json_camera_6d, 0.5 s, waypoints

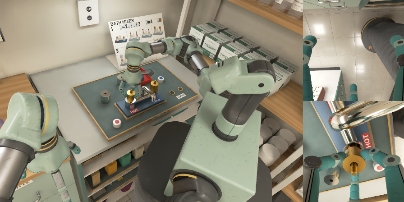R -102 -38 1023, -14 71 70, -21 66 -72, 34, tips 0 -24 145, 24 9 145, -20 15 145. L -251 193 542, -14 71 69, 42 -59 69, 142, tips 0 82 147, 71 -41 147, -71 -41 147. Base. Camera 818, 14 -71 -69
{"right": {"position": [-0.102, -0.038, 1.023], "rotation": [0.967, 0.247, -0.055, -0.211, 0.665, -0.717], "gripper": 0.034, "thumb": [0.000, -0.024, 0.145], "index": [0.024, 0.009, 0.145], "middle": [-0.020, 0.015, 0.145]}, "left": {"position": [-0.251, 0.193, 0.542], "rotation": [-0.899, -0.385, 0.210, 0.415, -0.594, 0.689], "gripper": 0.142, "thumb": [0.000, 0.082, 0.147], "index": [0.071, -0.041, 0.147], "middle": [-0.071, -0.041, 0.147]}, "base": [0.000, 0.000, 0.000]}

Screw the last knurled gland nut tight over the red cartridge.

{"right": {"position": [-0.102, -0.040, 1.021], "rotation": [0.973, 0.228, -0.037, -0.184, 0.671, -0.718], "gripper": 0.040, "thumb": [0.000, -0.028, 0.145], "index": [0.027, 0.011, 0.145], "middle": [-0.024, 0.017, 0.145]}, "left": {"position": [-0.251, 0.193, 0.541], "rotation": [-0.899, -0.386, 0.209, 0.416, -0.594, 0.689], "gripper": 0.142, "thumb": [0.000, 0.082, 0.147], "index": [0.071, -0.041, 0.147], "middle": [-0.071, -0.041, 0.147]}, "base": [0.000, 0.000, 0.000]}
